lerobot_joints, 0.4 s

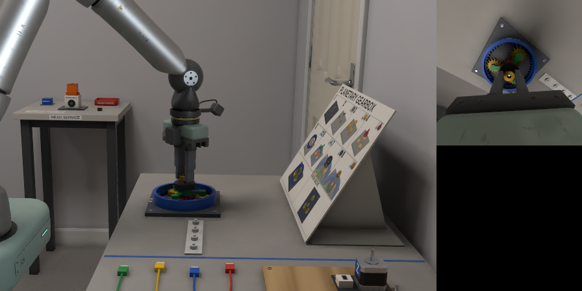R joints -54 24 -26 113 14 46 159, 427 244 73, 0 0 -100, 65 -76 0, 24. Torso joints 414. Base. Camera 480 -973 422, 2 97 -22, 100 -1 2
{"j1.pos": -53.9, "j2.pos": 23.7, "j3.pos": -26.2, "j4.pos": 113.2, "j5.pos": 14.2, "j6.pos": 46.4, "j7.pos": 159.3, "grip.pos": 22, "t1.pos": 414.0, "forward.pos": 0.0, "left.pos": 0.0, "turn_left.pos": 0.0}

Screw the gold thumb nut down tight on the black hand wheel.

{"j1.pos": -55.7, "j2.pos": 24.0, "j3.pos": -28.4, "j4.pos": 113.1, "j5.pos": 15.5, "j6.pos": 46.7, "j7.pos": 168.2, "grip.pos": 35, "t1.pos": 414.1, "forward.pos": 0.0, "left.pos": 0.1, "turn_left.pos": 0.0}
